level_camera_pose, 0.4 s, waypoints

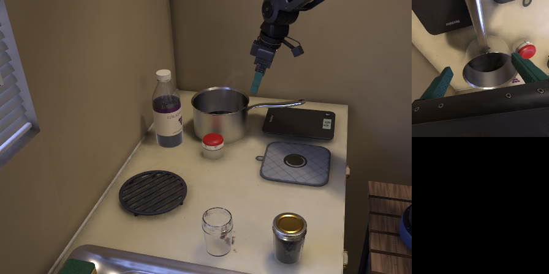R 129 607 1241, -24 97 7, -27 0 -96, 110. Camera 789, -2 54 84, 100 4 0
R532652560476597507473500404110

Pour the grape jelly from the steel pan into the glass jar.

R532655559476597507473500404070
